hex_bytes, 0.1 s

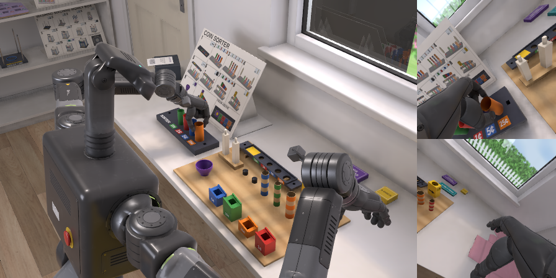R 269 711 740, 0 100 0, 85 0 53, 96, tips 15 -12 123, 21 106 124, 4 106 125, -13 107 122, -28 104 102. L -62 907 1461, 1 100 1, -85 2 -53, 16, tips 15 -25 124, 15 -68 126, 7 -45 65, -10 -42 57, -21 -41 52. Base. Camera 985, -2 55 84, 100 3 0

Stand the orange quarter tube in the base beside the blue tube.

80080080080080080000080080080080080080080080080080080080080080080080C80583F800800800FDF7F882A8027F47D8801800800800800800800800800800800800800
